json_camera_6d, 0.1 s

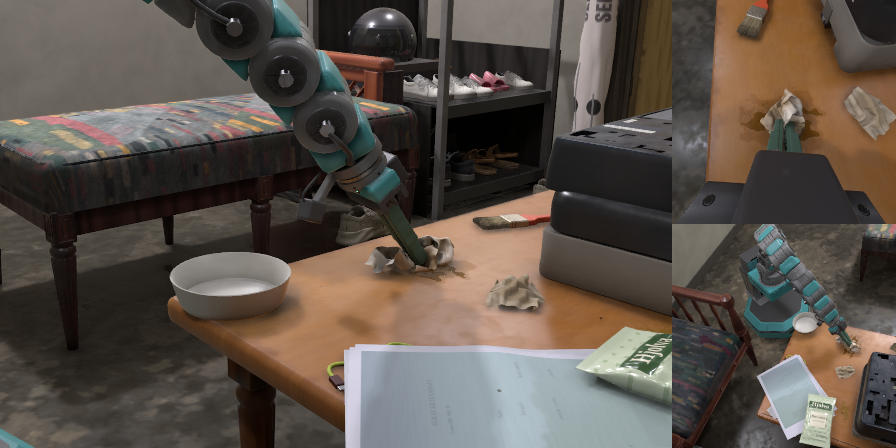R 99 36 992, 49 70 52, 50 27 -82, 3. Camera 355, 1 -95 -31
{"arm": {"position": [0.099, 0.036, 0.992], "rotation": [0.716, -0.665, 0.213, 0.497, 0.272, -0.824], "gripper": 0.003}}

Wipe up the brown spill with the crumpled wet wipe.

{"arm": {"position": [0.114, 0.042, 0.971], "rotation": [0.716, -0.665, 0.212, 0.495, 0.269, -0.827], "gripper": 0.005}}
